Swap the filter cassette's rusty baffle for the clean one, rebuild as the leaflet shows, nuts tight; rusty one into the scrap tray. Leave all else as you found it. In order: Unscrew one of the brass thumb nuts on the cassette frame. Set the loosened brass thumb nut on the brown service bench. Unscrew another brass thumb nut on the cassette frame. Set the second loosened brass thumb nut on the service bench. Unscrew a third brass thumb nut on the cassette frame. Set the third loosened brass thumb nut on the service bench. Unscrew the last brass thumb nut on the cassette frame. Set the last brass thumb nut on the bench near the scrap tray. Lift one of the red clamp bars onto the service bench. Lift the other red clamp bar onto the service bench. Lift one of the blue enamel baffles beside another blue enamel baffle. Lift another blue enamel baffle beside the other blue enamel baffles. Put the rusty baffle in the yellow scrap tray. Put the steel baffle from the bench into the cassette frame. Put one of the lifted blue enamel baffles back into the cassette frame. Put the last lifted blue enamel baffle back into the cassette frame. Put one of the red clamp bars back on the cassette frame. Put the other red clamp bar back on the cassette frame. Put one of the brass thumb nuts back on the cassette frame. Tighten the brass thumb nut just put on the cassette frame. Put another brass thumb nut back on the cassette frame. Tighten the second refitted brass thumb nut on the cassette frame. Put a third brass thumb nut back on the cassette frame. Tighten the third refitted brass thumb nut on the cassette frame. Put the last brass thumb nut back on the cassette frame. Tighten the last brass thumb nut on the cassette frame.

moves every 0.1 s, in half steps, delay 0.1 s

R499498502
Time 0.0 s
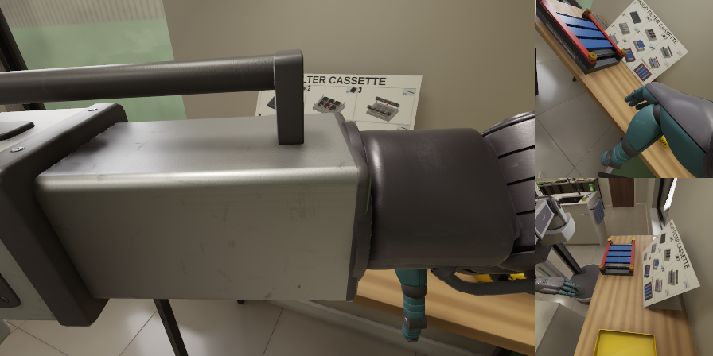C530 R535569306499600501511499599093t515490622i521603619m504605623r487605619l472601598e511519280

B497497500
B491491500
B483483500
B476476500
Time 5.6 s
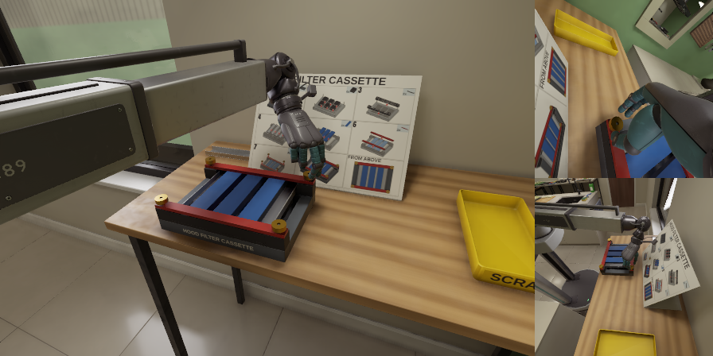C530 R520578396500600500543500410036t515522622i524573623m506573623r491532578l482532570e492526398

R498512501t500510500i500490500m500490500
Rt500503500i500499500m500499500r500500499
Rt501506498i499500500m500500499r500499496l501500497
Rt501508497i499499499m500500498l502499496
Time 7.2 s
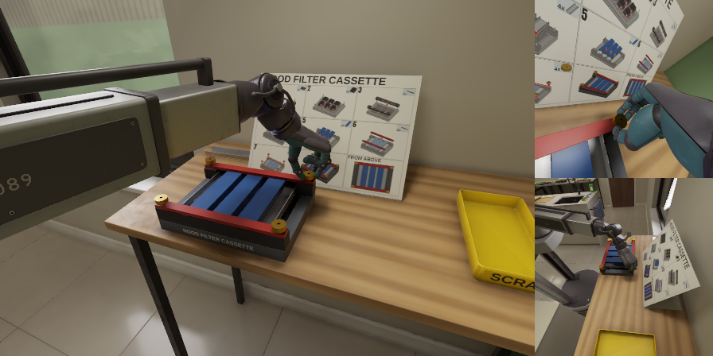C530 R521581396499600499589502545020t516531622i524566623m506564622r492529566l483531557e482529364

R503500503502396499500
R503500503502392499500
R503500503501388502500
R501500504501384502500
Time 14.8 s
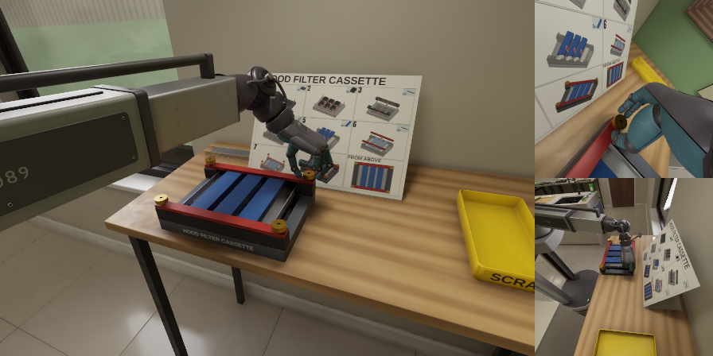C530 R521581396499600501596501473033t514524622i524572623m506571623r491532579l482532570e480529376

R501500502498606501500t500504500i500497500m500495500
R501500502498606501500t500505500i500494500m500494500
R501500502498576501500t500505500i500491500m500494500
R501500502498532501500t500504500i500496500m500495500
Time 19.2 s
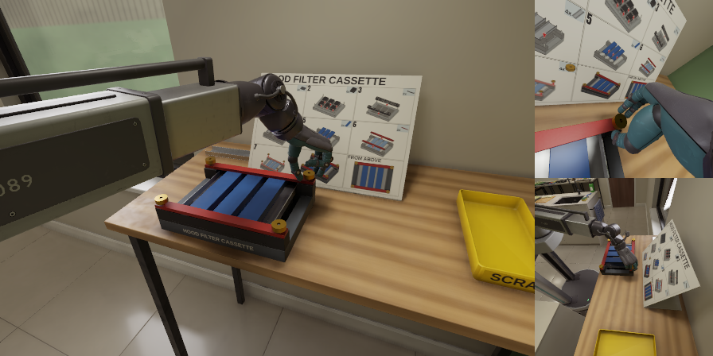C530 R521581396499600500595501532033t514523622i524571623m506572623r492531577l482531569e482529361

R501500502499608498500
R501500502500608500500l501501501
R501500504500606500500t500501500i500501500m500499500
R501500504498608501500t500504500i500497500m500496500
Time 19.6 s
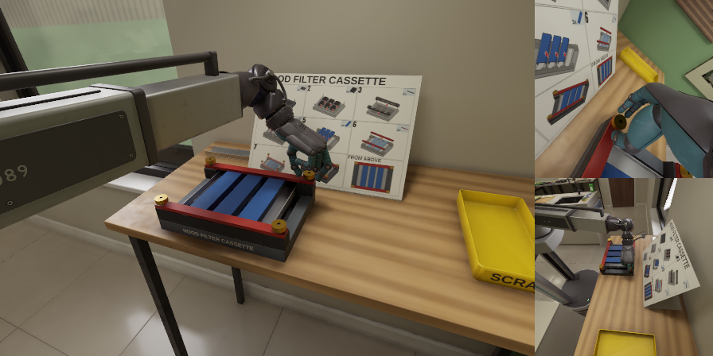C530 R521581396500600501593501463033t515523622i524571623m506572623r491531578l482532570e481529381

R501500502498606501500t500505500i500494500m500495500
R501500502498576501500t500505500i500491500m500495500
Rt500505500i500496500m500495500
R500500500499508502500t501500500i500497500m500497500
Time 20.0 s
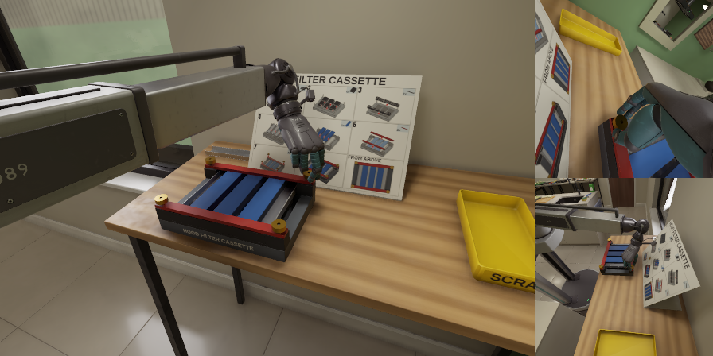C530 R521581396501600501545500411024t514527622i524565623m506566623r491531578l482532570e491529398

Rt502505498i499499499m500499499r500500499l500500499
R501500502498500501500t502510497i499496499m500498498r500499496l501499497
R501500502500468500500t502513496i499495499m500496498l502499496
R500500500500426500500r500499496
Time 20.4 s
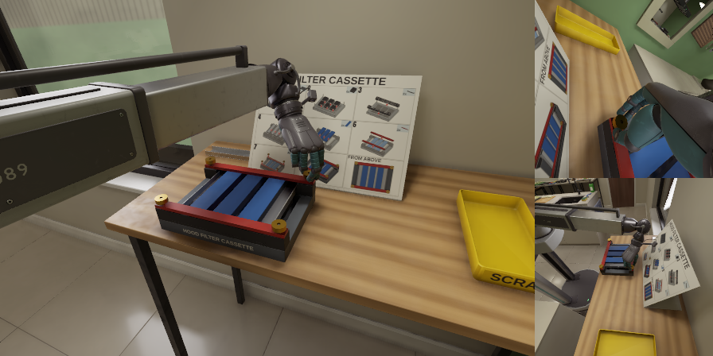C530 R521581396500600500547500412021t514529622i523565623m506564622r492531576l482532569e492529399

R499498498499402498500i499493499m500495499r500499496l502500496
R502498499499396498500t500511497m500496499r500499496l501499496
R502500499499396498500r500499496l501499496
R500500500500396500500r500499496l501499496
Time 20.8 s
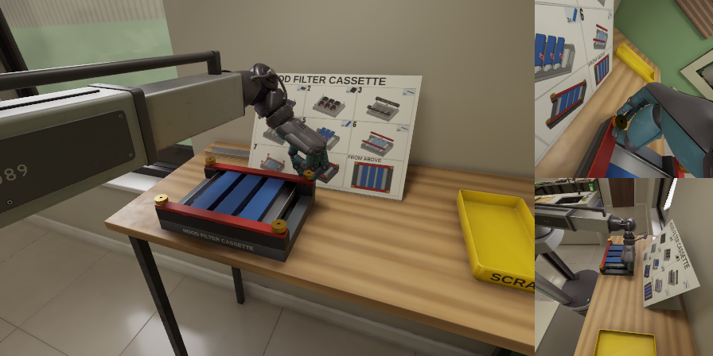C530 R521581396499600499594500466020t515529622i523565623m506563622r492530572l483531563e481529384

R500500500500396500500r500499496l501500497
R502500499502396499500r500499496l501500497
R502500499502396499500r500499496
R502500499502396499500
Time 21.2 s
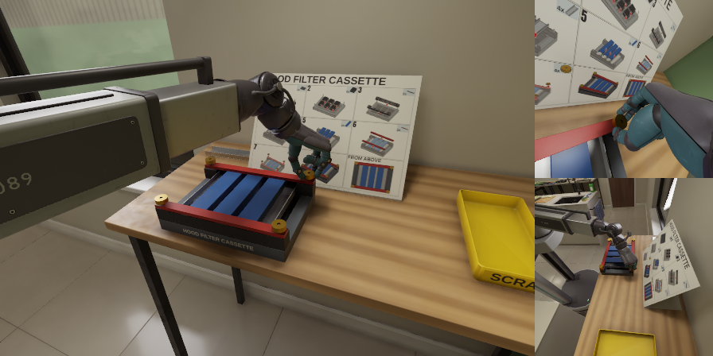C530 R521581396499600499594501535020t515529622i523565623m506564622r492529569l484530560e482529364

R502500499502398499500t499511496r500500496l500501499
R502500499501398502500
R504500499501396502500
R502500501501394502500t499509497i499492498m500495498r500500497
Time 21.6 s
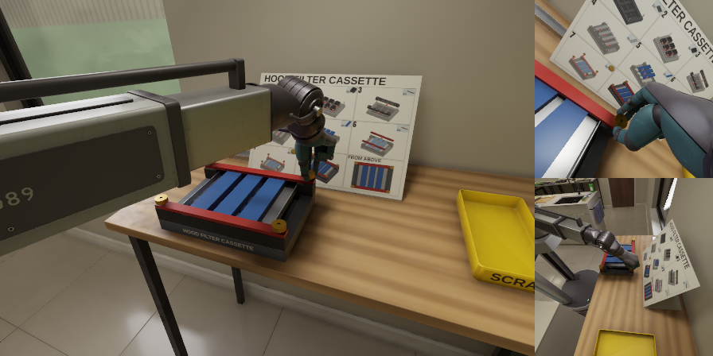C530 R521581396500600499532501595020t515530621i523566623m506564622r492528565l483531557e495528352

R502500501501394502500
R502502501499394502500
R501502502499394502500
R501500502499396502500
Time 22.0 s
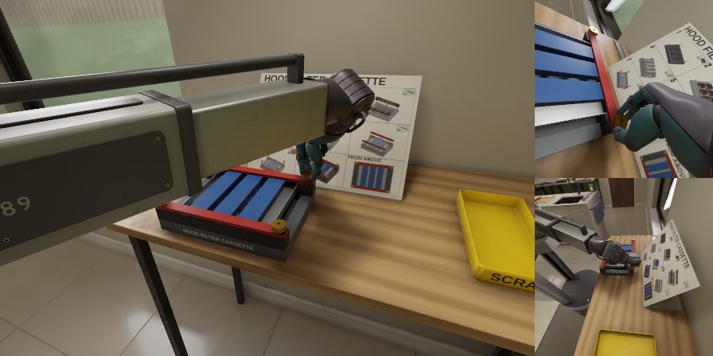C530 R521581396501600500454501589020t514530621i524566623m506564622r492528564l483531557e515529356

R501500502499396502500
R501500502497396503500t500508498i499493499m500496499
R501500502497426503500t500504499i500497499m500498499r500500499l501500500
Rt501500500i500501500m500501500r500500501l501500500
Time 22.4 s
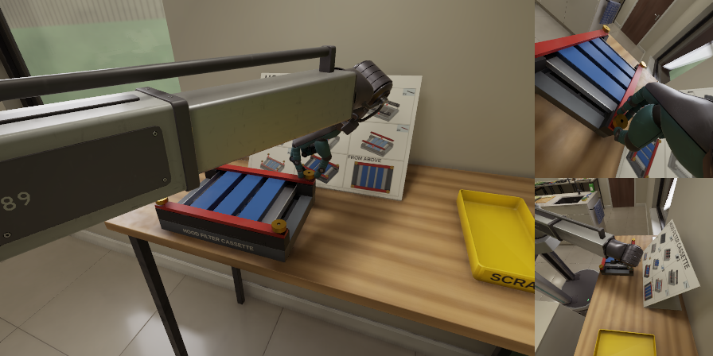C530 R521581396501600501405500532020t514530621i524566623m506564622r492528564l483531557e529529373

R502500499498524501500r499500500l500500501
R502500499498572501500t500499500i500501500m500501500r500500499l500500501
R500500500500598500500m500501500r500500499
R500500500502606499500t500498500i500502500m500501500
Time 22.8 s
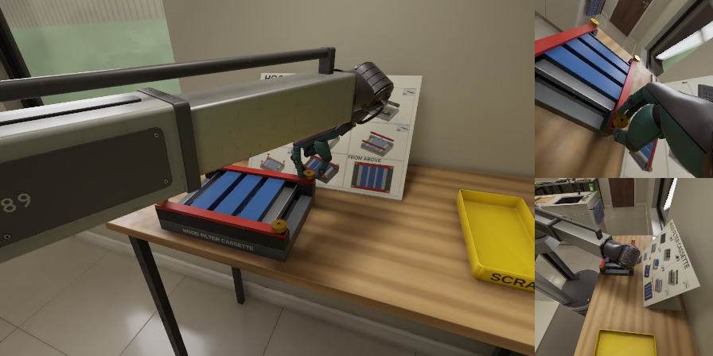C530 R521581396500600500413501550023t514529621i524568623m506566623r492528565l483531557e528529370

R500498500502606501500t500496500i499504500m500503500
R500498500502606501500i499504500
R500500500502606499500r500500503l500500503
R498500501501606498500i500501500m500502500l500500505
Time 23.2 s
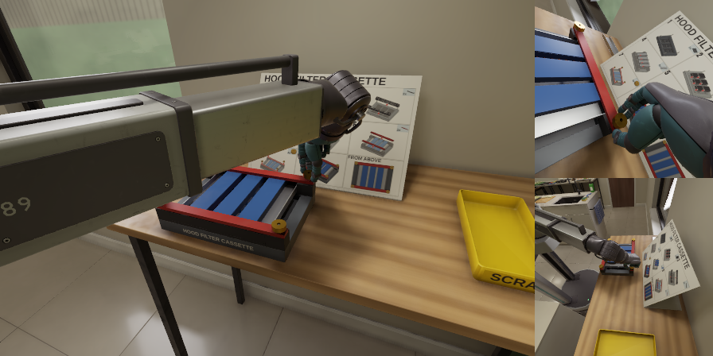C530 R521581396499600499486501599031t514525622i523572623m506570623r492528565l483531557e513529355

R496498501501604498500t501499500r499502509l500499507
R496498501502604499500i501499500l500501508
R497498503502604499500r499501505
R497498505501604498500r500501503l500501504
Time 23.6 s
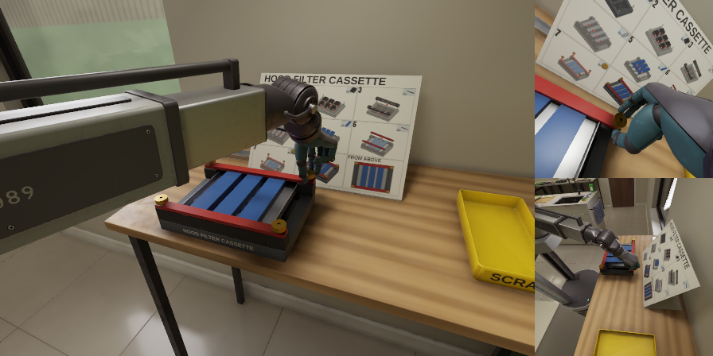C530 R521581395498600499561502579032t515524621i524572623m506571623r492530574l483531565e493528353

R499500504501606498500r500501503l500500504
R499500504499606498500l500501502
R499500504499606498500l500501502
R501498502499606498500l500501502
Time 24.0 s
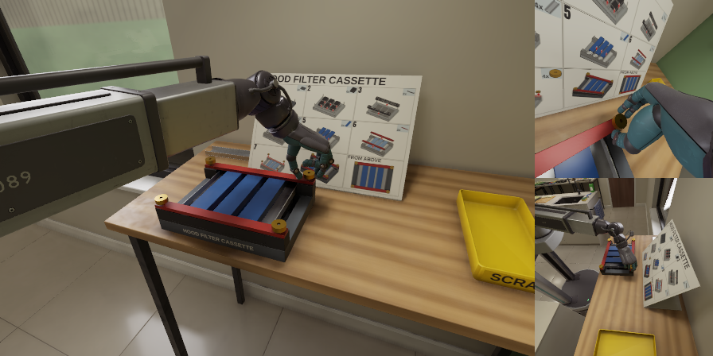C530 R521581396499600500599501512032t515524621i524571623m506571623r492531577l482531569e481529366

R501500502500606500500l500501502
R501500504498606501500i500498500
R499500504498606501500t500503501i500494500m500496501
R501500502498604501500t500504501i500493500m500496501
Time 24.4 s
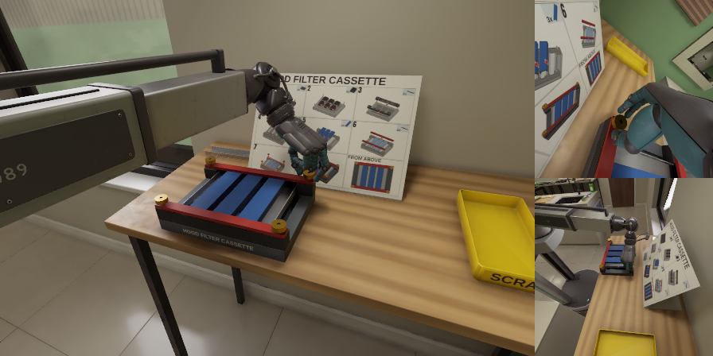C530 R521581396500600501577501437032t515524621i524570623m506571623r492531578l482532570e483529387

R501500502498574501500t500504500i500493499m500495500
R501500502498532501500t500505500m500494500
Rt501504499m500497499
Rt502508497i499496499m500497498r500499497l501500499
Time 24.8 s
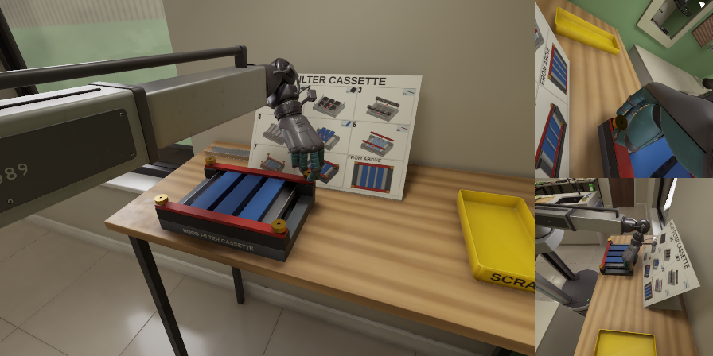C530 R521581396501600500543500410022t514527622i524564623m506565623r492531578l482532570e491529398

Rt502511496i499494499m500497498r500499496l501499496
R501500502500466500500t501509498i499495500m500498499l502499496
R500498500500418500500t501508498r500499496l502499496
R500498500498394501500i499494499m500498499r500499496l501499496
R500500500498388501500t501509497m500497499r500499496l501499496
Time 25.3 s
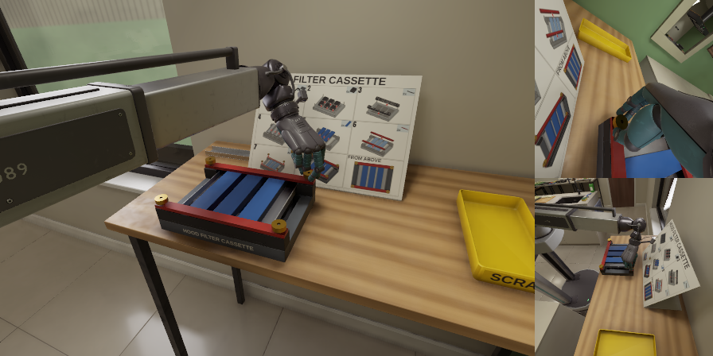C530 R521581396500600501568501427021t515529622i524565623m506564622r492530574l483531566e486529393

R500500500499386498500t501510497i499493499r500499496l501499496
R500498500501386498500t500511496i498492498m500497499r500499496l501500496
R500500500502388499500r500499496
R502500499502388499500t500511497r500499496
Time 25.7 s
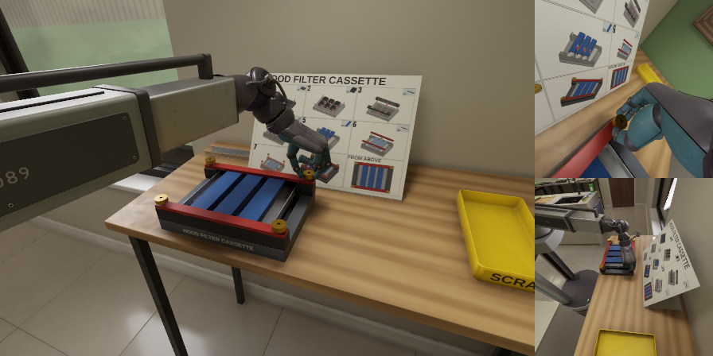C530 R521581396499600499600501505020t516529622i524565623m506564622r492529570l484530561e480529371

R502498499502390499500t500510497r500499496l500500498
R502500499500392500500
R504500499500392500500
R504500499501390502500
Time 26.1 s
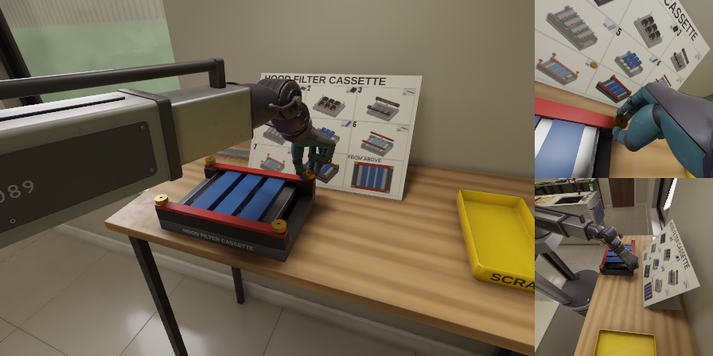C530 R521581396500600499570501571020t516530621i524565623m506564622r492528567l484530558e490528355

R502500499501388502500t499509497i499490498r500501498l500501500
R502500501501386502500
R502500501499386502500
R502502501499386502500t499508498m500496499r499501498
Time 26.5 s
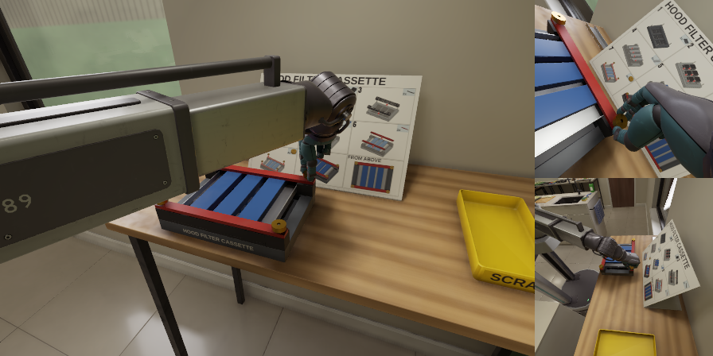C530 R521581396502600499483501598020t516530621i524566623m506564622r492528565l483531557e510528354

R502502501499386504500
R502500501497386503500
R502498501497416503500
R501494502497464503500
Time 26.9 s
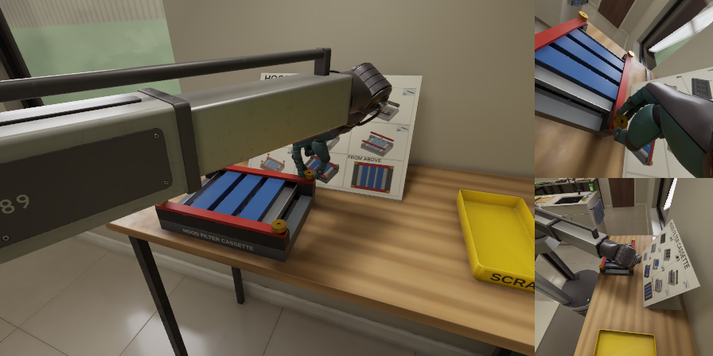C530 R521580396501600501413501550020t514530622i524565623m506564622r492529564l483531556e527528369

R501492502498492501500
hold
Rt502510497
hold
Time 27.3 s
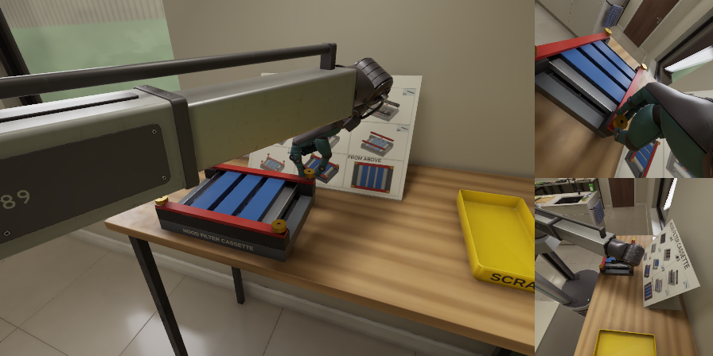C530 R521580396500600500406500535020t513529622i524564623m506564623r492529564l483531556e529528374

hold
R502492499
R502480499500502500500
R503472497500514500500
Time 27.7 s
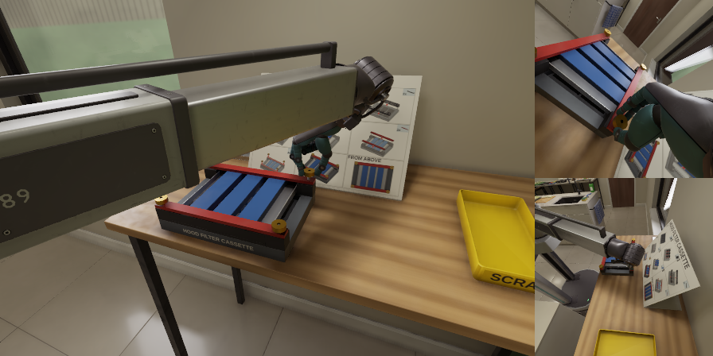C530 R521579396500600500407500535020t514530622i524565623m506564623r492529564l483531556e529527374

R505472495500528500500
R512480484500536500500
R523488471500542500500
R538494457500556500500
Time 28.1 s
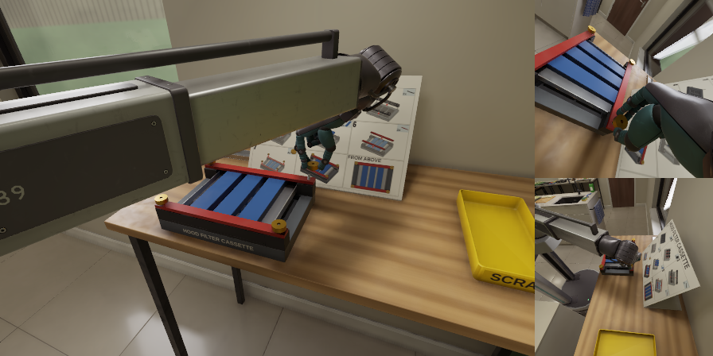C530 R523573393500600500417500556020t514529622i524564623m506564623r492529564l483531556e529523367

R549498442502570499500
R548502440502574499500
R540508450500566500500
R532518465500560500500
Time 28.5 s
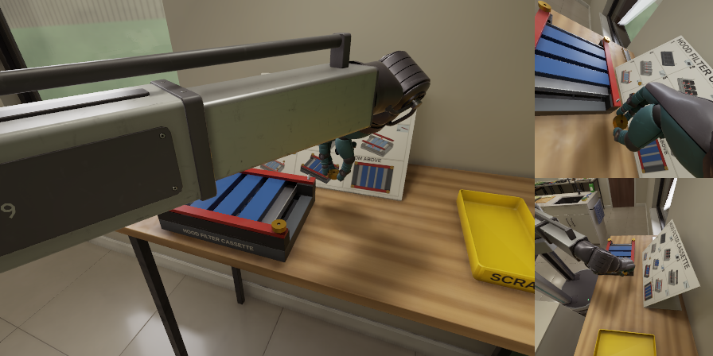C530 R532573382500600500450500586020t514529622i524564623m506564623r492529564l483531556e529522347

R522530475499560498500t503510497
R511550487499562498500
R503568495499566498500
R498574501501568498500
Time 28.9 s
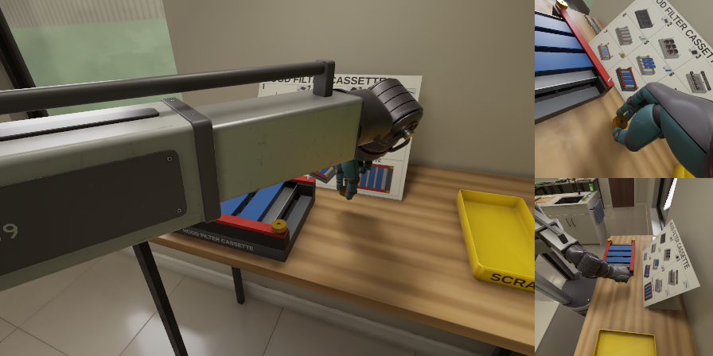C530 R538582376499600500501500600020t514529622i524564623m506564622r492529564l483531556e522528336

R497574503501568498500
R499562502499550498500
R497542505499524498500t502510497m500498499
R497522503499508498500t501505499i499496500m500499500r500500499
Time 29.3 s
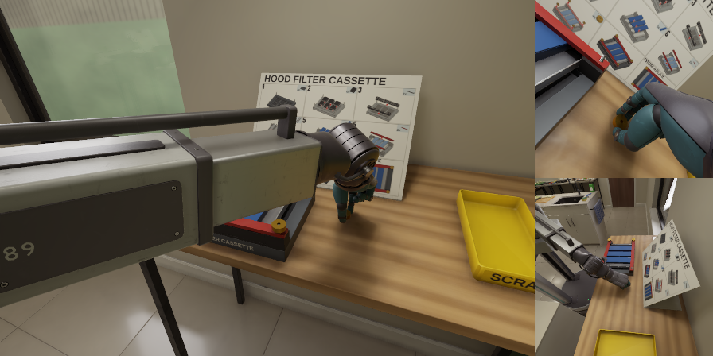C530 R538597376499600500543500591020t515529622i524564623m506564622r492529564l483531556e510541335

R499508502t500499500i500501500m500501500r500499500
Rr499500500
Rt500499500m500501500r500501500
Rt500499500i500501500m500501500r500501500
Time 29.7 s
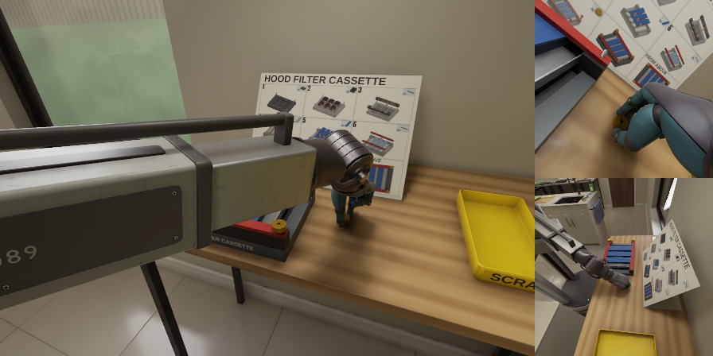C530 R538598376500600500544500590023t514527622i524566623m506565623r492529565l483531557e509543336

Rt500499500i500502500m500502500r500500499
Rt500495500i500506500m500505500r500500501l500500501
Rt501494500i500507500m500507500r500500503l500499505
Rt501496500l500500509
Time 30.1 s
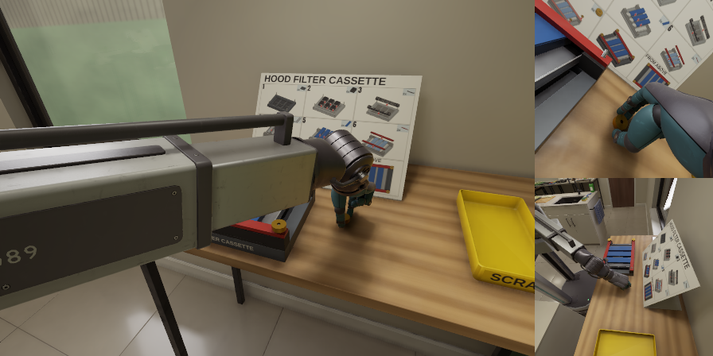C530 R538598376500600500544500590029t514525622i524569624m506568623r492529566l483531557e509543336

Rr499502509l500500508
R499500502l500501508
Rr499502506
Rr500501503l500502505
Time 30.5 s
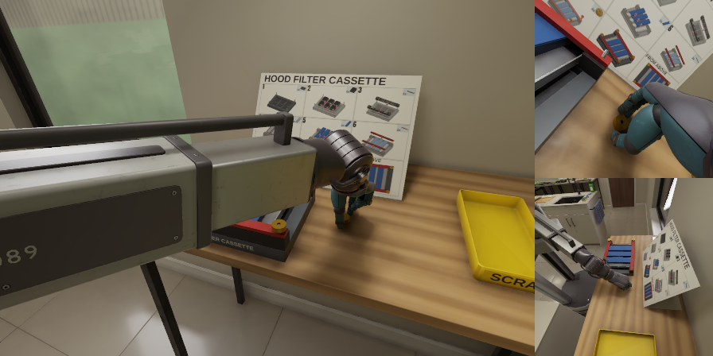C530 R537598376500600500544500590036t515522622i524573623m506573623r491531575l482531567e509543336

Rr500500502l500501502
R501498502l500501502
R501488502
R499472502500504500500
R499446502500518500500
